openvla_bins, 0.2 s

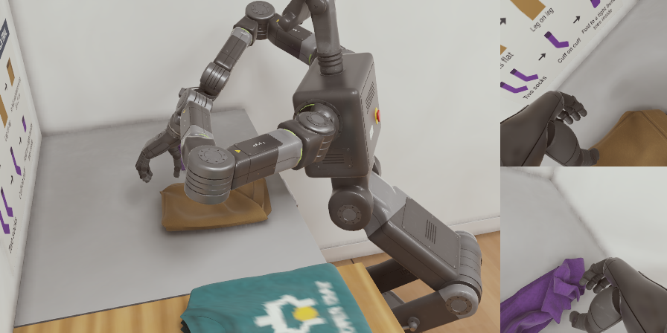R -167 -123 1949, 5 87 50, -62 -37 70, 45, tips 15 17 124, 21 77 126, 4 77 125, -12 77 122, -28 79 109. L -229 17 1619, 5 86 50, 100 -3 -5, 56, tips 15 -11 124, 21 -83 125, 4 -83 125, -13 -83 122, -28 -85 109. Base. Camera 1746, -5 -86 -50

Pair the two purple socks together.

134 132 128 129 150 141 130 128 127 128 128 129 128 128 128 128 128 129 128 128 129 128 128 128 128 128 128 128 149 128 128 128 128 128 128 128 128 128 128 128 128 128 128 128 128 128 128
